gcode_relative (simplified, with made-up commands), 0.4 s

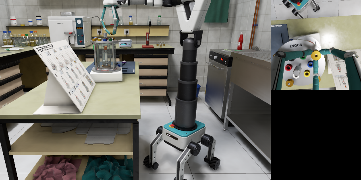R 533 -178 1118, -3 4 -100, 96 28 -2, 22, tips 0 -16 198, 15 9 198, -15 9 198. Base. Camera 1223 870 1157, -61 -74 -30, -77 64 0

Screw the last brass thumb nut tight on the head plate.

G91 G1 X-0.5 Y-0.7 Z-1.3 A-0.2 B-0.1 C0.2 S7.0
